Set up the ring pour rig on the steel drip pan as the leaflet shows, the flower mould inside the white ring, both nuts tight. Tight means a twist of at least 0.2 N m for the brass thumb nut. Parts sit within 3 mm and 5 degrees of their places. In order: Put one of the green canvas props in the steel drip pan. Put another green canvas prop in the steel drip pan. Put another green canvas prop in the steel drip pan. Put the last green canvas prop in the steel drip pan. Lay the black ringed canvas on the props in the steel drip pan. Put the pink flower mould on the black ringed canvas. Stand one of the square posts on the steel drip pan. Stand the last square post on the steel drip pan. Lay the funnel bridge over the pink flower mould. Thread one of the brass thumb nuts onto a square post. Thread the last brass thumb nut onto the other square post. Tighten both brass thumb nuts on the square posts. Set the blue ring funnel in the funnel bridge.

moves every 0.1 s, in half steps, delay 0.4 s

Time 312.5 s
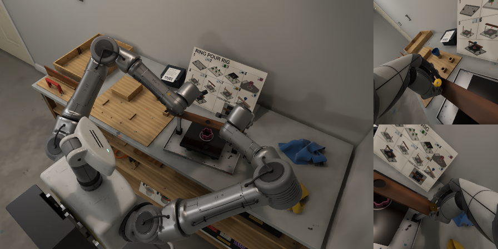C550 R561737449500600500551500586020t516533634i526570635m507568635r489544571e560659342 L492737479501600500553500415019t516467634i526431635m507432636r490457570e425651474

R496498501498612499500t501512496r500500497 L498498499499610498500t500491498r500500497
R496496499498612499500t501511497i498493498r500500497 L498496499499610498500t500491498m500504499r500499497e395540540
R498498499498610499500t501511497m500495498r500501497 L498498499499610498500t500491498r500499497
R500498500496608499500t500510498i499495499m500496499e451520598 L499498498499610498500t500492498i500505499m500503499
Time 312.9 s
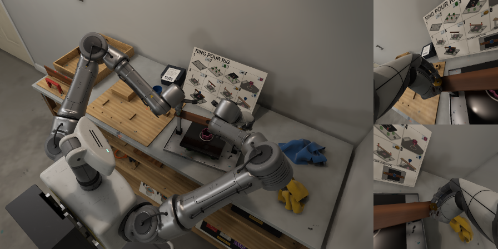C550 R561737449499600501592500539017t516535634i526570635m507567635r489544568e555655355 L492737479499600500492500400017t516465634i525430635m506434635r490457567e412652481

R501498498496592499500t500505499i500498500m500499500r500500501 L501498498499592498500t500497499i500502499m500501499r500501500
R501498498498568499500t500501499i501501500m500501500 L501498498499568498500t500501500i499500500m501499500r500501502
R501498496498522499500t500500499i500501500 L501498496499522498500i500499500m500499500e494500498
R501498496498474499500i500502500m500501500 L501496496499472498500t500501500m500498500
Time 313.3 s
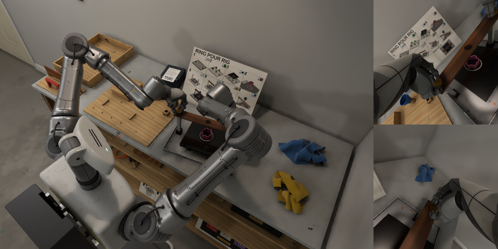C550 R561737449499600502591501459017t516534634i526569635m507566634r489544564e544653375 L492737479499600500422499438017t516465634i525431635m507435635r490456563e390659489

R500498494500434500500t500500499i500502500m500501500 L500496494500432500500t500501500i500499500m500498500
R499498496500406500500t500499500i500503500m500503500e530480438 L500498494500404500500t500502500i500498500m500497500e560486492
R501498496500394500500t499497500i500504500m500504499 L501498496500392500500t499505500i500496500m500493500r500500501
R501498496502390501500t499497500i500502500m500504499 L501498496502390501500t499505500i500496500r500500504e602466471
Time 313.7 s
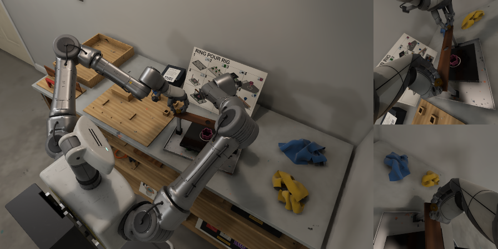C550 R560737450500600500563500422020t516533634i526570635m507568635r489544565e539656386 L492737480500600500402500480019t516467634i525429635m507434635r490457564e383661490

R501500496502390501500m500502500 L503498497502390501500m500496500r500500505
R502500494502392501500t500500501i499499500m500501501r500499507e552518400 L501498496501390502500t500498500i500502500m500501500r500500506e616468452
R501500496501392502500t500503501i499496500m500497501 L501498496501388502500t501494500i500505500m500504500
R499498498501392502500i499496500e543532408 L499496498503390503500t501495500i500505500
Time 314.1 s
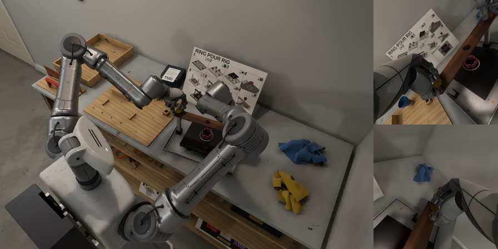C550 R560737450501600499597499474025t515531634i526573635m507570635r489544565e545653373 L491737479500600499433499426024t515469634i525427636m507430635r490457564e393658488

R501498498504408501500t501505500i500496500m500495500 L499498498503408505500t501496500i500506500m500504500
R501498498504432501500t500503499i500499500m500499500 L499498498501434502500t500499500i500501500m500500501
R498498499502480501500t501511497i500496499m499496498r500501498 L496498499501478502500t501490497i499505498m500504498r500500499
R498498501501528502500t502518494i499492497m499493497r500500497e494496519 L496498501499526502500t502480493i499510496m499508496r500500497e491500504
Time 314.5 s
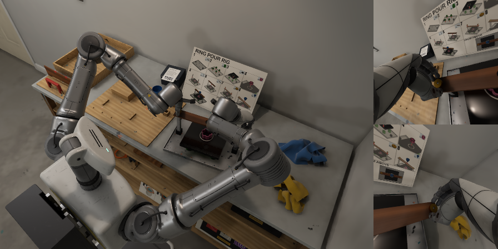C550 R561737449501600499585500553027t515529634i526573635m507572635r490543570e556656353 L492737479502600499509498400027t515470634i526427636m507427635r490457571e414652479

R496498501501568502500t502520494i498490497m499492497r500500497 L493498502500568500500t502477492i498511496m499510496
R494496498500596500500t501518494i498489497r500500497e472476577 L494498500500594500500t502479493i498512497r500500497
R496496499500608500500t501517494m500495498r500500497 L496498499501606498500t501480493i498513496r500500497
R498498501498610499500t501516495r500500497e450476608 L496498501501610498500t501480493r500500497e398526550
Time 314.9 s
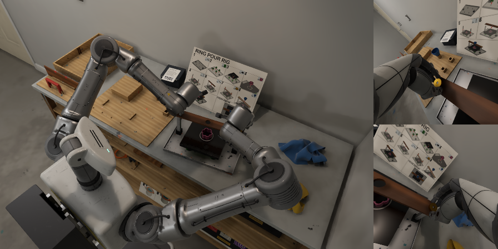C550 R561737449501600500551499586020t516533634i526570635m507569635r489543571e560659342 L492737478500600500553500415021t516467634i526430635m507430635r490457571e425651474

R498498501498610499500t500514496i498490497m501497499r500500497 L498498501499610498500t501482494i499513496m500507497r500500497
R498496501499610498500t500513496r500501497 L498496499499610498500t500484495m500506498r500500497
R498498499496612499500t500512496i498492497m500499500r500501497e447510605 L499498498499612498500t500485495i499512497r500499497e402538530
R500498500496610499500t500510497i499494498m500501500 L501498496499610498500t500488496i499510497m501505498
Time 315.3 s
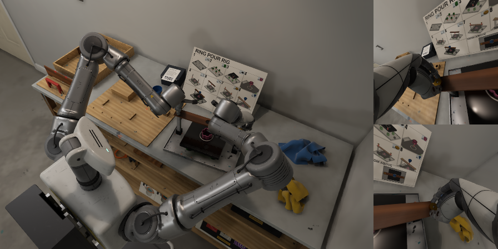C550 R561737449499600501592500539016t516536634i526570635m506566634r489544567e555655355 L492737479499600500493500400016t516464633i525430635m506433634r490457567e412652481

R502498499498592499500t500505499i500498500m500501500r500499500 L501498496499592498500t500495498i499504499m500502499r500500501
R504498499498570499500t500501500i500500501m500499500r500499502 L502498494499570498500t500501500i499500500m500499500
R504498495498540499500i500501500m500499499 L502496494499540498500i500499500
R502500494500516500500t500501500i500502500 Li500499500m500498500
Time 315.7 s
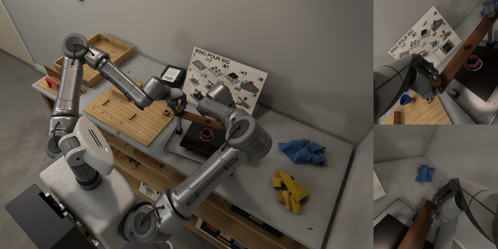C550 R560737449499600501591501459016t516535634i526569635m507564633r489544563e544653376 L492737479499600500422499438016t516464633i526430635m506433634r490456563e390659489

Rt500501499m500500499 Lt500499500m500499500
Rt500500499i500503500m500502500 L499498496500500500500t500501500i500497500m500497500
R501500498t500498499i500504500m500505500 Lt500503500i500497500m500496500
Rt500498499i500503500m500504500 Li500498500m500496500
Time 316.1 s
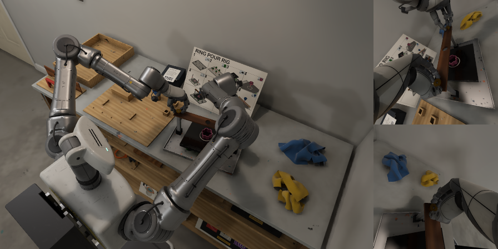C550 R561737450500600500558500419020t515532635i526569636m507566634r489543564e539657386 L492737479500600500401500485019t516466634i525429636m506432634r490456564e382661490

Ri500501500 Lm500499500
R499498496500496500500t500499500r500500501 L501498498500498500500t500503500m501500500r500500503
R497498495500476500500t500498501m500502501r500500503 L501498496500484500500m501500501r500500505
R497496495500452500500m500503502r500500505e507484475 L502498494500466500500t499503501m501499501r500500505
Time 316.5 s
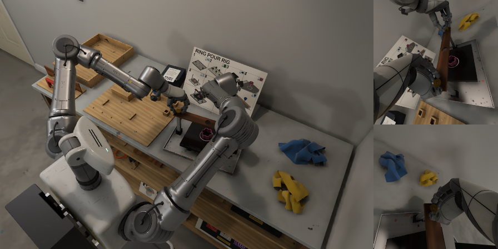C550 R561737449500600501557500418024t515530634i526572635m507568633r489543565e539658387 L492737479500600500401500486023t516467634i526427636m506429634r490456564e382662490

R500496494500426500500r500500505 L502498494500446500500r500500504e528496498
R500498494500404500500i500501500m500502501 L501498496502430501500m500499500
R502498494500392500500r500500502 L501498496502422501500
R503498497502390501500e549498408 L503498497502422501500e567478486
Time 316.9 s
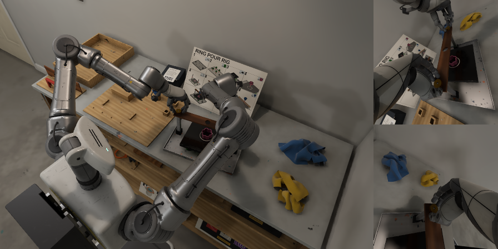C550 R561737449500600500563500422027t515529634i526574635m507571633r489543566e540657385 L492737479500600500402500482028t515470634i526426636m507427635r490457567e382662490

R502500499502390501500 L502500499502422501500
R501498498502390501500t500502500i499499500m500498500 L501500498501422502500t501497500i500502500m500502500
R501498498501390502500t501505500i499495500m500495500e549530402 L499500498499420502500t501494500i500505500m500505500e584474468
R502498499503396503500t501505500i500492500 L498500499501424502500t501494500i500505500
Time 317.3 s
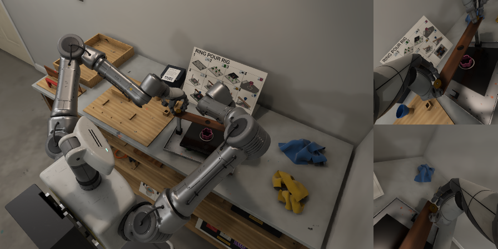C550 R561737449500600499598499478030t515527634i526574635m507574635r489543571e546653372 L492737479500600500422500438030t515472635i526426636m507426635r490457571e389660489

R501498498504414501500t501505500i500495500m500495500e527526437 L498500499501438502500t501494500i500506500m500505500
R501500498504440501500t501504500i501500500m500495500 L498498499501458502500t500499500i500506500m500505500
R498498501502484501500t501507498i499497499m500497499 L496500501501492502500t500498499i500501500m500501500
R498498501502524501500t502519494i498490497m500493497r500501497 L496500501500526500500t501486495i499505498m500506497r499500499
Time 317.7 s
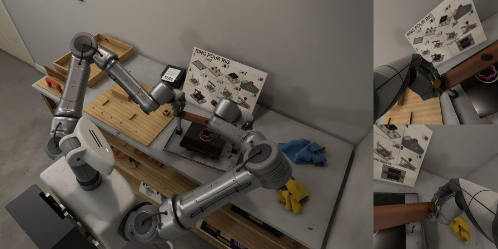C550 R561737449501600498582500557027t515529634i525573635m507572635r489543571e556656351 L492737479501600499470499405026t515470635i526428636m507428635r490457571e405654484

R496498501502554501500t503526489i497485495m499490494r500500497 L494500500500554500500t503475491i498509496m499510495r500500497e454512522
R496498499500572500500t503528489i497484495m499490495r500500497e480482555 L496500499500572500500t503475491i498511496m499512495
R494498500500580500500t503528488i497482494m500495497r500500497 L497498497500580500500t502475490i498513495m499514494r500500497
R491498504500580500500t503527489i498481494m500496499r500500497 L495498496498580499500t502475490i498514495m500515493r500500497
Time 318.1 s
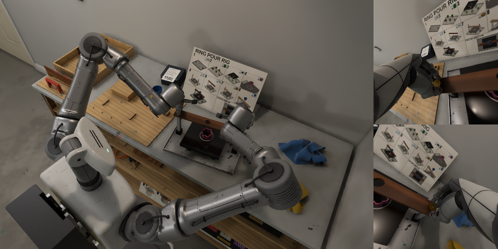C550 R562737449501600500551500586019t516533634i526570635m507566635r489543571e560660342 L493737479500600500499500400019t515468635i526434636m507431636r490457571e413652480

R490498507500566500500t503527489i498483495m500498500r500500497e471484571 L496500499499566498500t502476491r500500497e441524523
R490496512500548500500t501518494i499489497m500502502r500501497e473486559 L496498499499548498500t501478491m501518492r500500497
R492498512502526499500t501515495m500503502r500501497 L497498497499526498500t501477491i498510497r500499497
R493498508501510498500t500507498i499492498m500504503 L499498498499510498500t501483494i499507498m501514494r500500498
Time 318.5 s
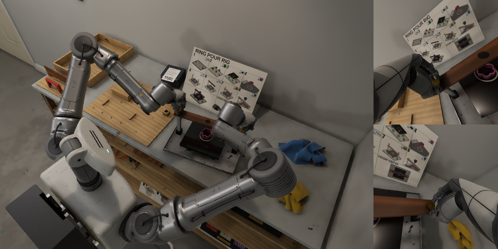C550 R562738448500600500585500553010t516536633i525570635m506556630r489544567e557657350 L493737479499600501453500412015t516463633i525433635m505430635r490457568e401656486

Rt499501500i499496499m501506503r500499501 L499498498t500494498i500502499m500505498r500500501
Rt498491502i500503500m501513503r500499505 Lt500501500i500500499m499500500
Rt497484502i500508500m501516502r500499506 Li500499500m500499500
Rt497483502i500509500m500513502r500499506
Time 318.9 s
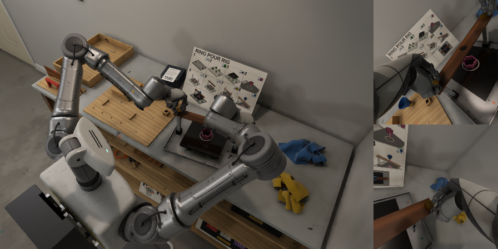C550 R562738447500600500598500520002t518543631i525567635m506557631r489545563e552654359 L493738479500600501425500434013t517462633i525436634m506429636r489456564e391659488

Rt498486501i500508500m500507501r500500504 Lt500501500i500499500m500499500
Rt498489500i500503500r500500503 Lt500502500i499497500m500498500
Lt499509500i500491500m500494499r500500502
Rt500499500i500499500 Lt498511500i499489500m501494499r500500504
